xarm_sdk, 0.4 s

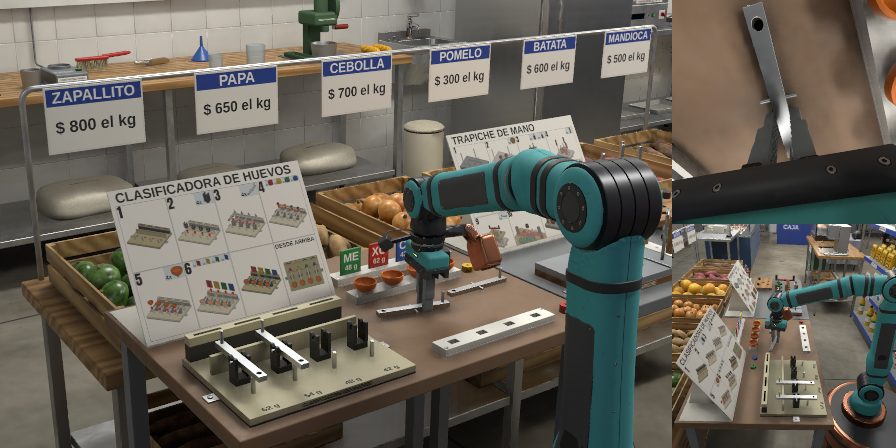R 618 -44 17, 0 0 -100, 99 -11 0, 15. Camera -842 872 767, 85 -42 -32, -44 -90 0
arm.set_servo_cartesian([617.6, -44.0, 16.5, 179.8, -0.2, 83.4])
arm.set_gripper_position(117)

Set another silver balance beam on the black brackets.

arm.set_servo_cartesian([603.8, -4.1, 83.0, 179.8, -0.2, 95.3])
arm.set_gripper_position(1)
